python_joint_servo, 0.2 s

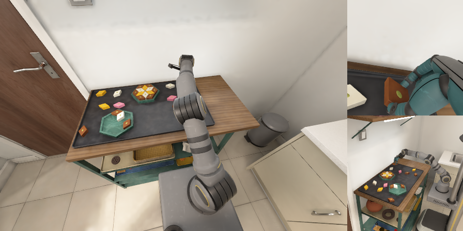R joints -20 44 -41 62 28 43 23, 681 -32 68, 15 21 -97, 83 -56 0, 18, tips 13 17 104, 12 58 105, 6 37 57. Torso joints 380. Base. Camera 16 144 528, 62 -12 -77, -19 -98 0
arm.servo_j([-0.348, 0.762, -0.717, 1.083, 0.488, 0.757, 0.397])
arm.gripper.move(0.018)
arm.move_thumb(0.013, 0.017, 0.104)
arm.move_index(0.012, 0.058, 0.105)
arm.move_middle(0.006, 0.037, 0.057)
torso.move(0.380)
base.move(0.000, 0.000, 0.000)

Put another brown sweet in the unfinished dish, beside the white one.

arm.servo_j([-0.677, 0.592, -0.839, 1.374, 0.365, 0.676, 0.530])
arm.gripper.move(0.003)
arm.move_thumb(0.013, 0.023, 0.103)
arm.move_index(0.013, 0.053, 0.104)
